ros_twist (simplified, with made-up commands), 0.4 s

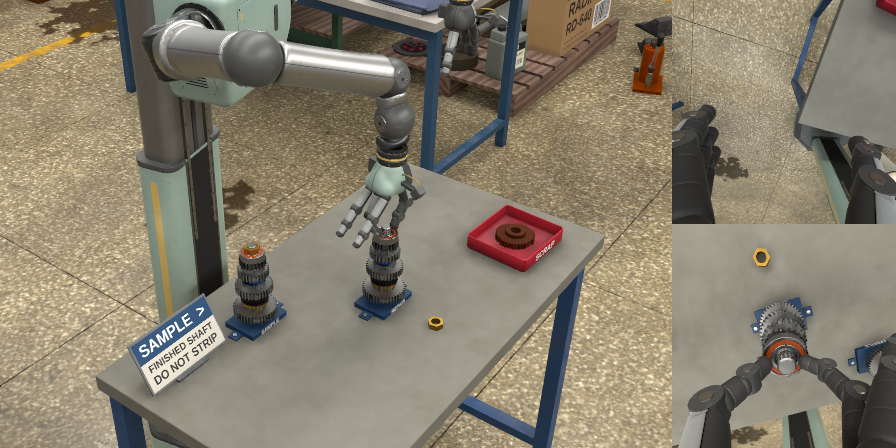R 527 -221 1012, -1 -4 -100, -42 -91 4, 26, tips 0 -21 145, 23 99 133, 0 22 146, -23 102 130. L 450 403 1105, 0 0 -100, 0 -100 0, 126, tips 0 76 145, 23 -74 147, 0 -74 147, -23 -74 147. Base. Camera 1088 -1654 2048, -35 75 -56, 91 43 0

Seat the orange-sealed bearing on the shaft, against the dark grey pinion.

right_twist: {linear: {x: 0.002, y: -0.002, z: 0.060}, angular: {x: 0.00, y: 0.00, z: 0.00}}
right_gripper: {position: 0.025}
right_thumb: {thumb_x: 0.000, thumb_y: 0.000, thumb_z: 0.000}
right_index: {index_x: 0.000, index_y: -0.003, index_z: 0.002}
right_middle: {middle_x: 0.000, middle_y: 0.000, middle_z: 0.000}
right_ring: {ring_x: 0.000, ring_y: 0.000, ring_z: 0.000}
left_twist: {linear: {x: 0.003, y: -0.002, z: -0.001}, angular: {x: 0.00, y: 0.00, z: 0.00}}
left_gripper: {position: 0.126}
left_thumb: {thumb_x: 0.000, thumb_y: 0.000, thumb_z: 0.000}
left_index: {index_x: 0.000, index_y: 0.000, index_z: 0.000}
left_middle: {middle_x: 0.000, middle_y: 0.000, middle_z: 0.000}
left_ring: {ring_x: 0.000, ring_y: 0.000, ring_z: 0.000}
cmd_vel: {linear: {x: 0.000, y: 0.000}, angular: {z: 0.000}}
